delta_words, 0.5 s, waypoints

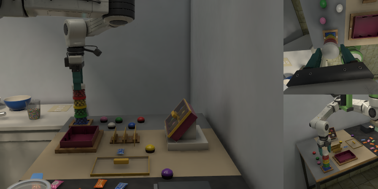R -264 235 1228, -1 100 0, 8 0 -100, 62. Base. Camera 403, -1 22 97, 100 3 0

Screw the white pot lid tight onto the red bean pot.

R right 0 tipaway 1 ccw 63 B500500500
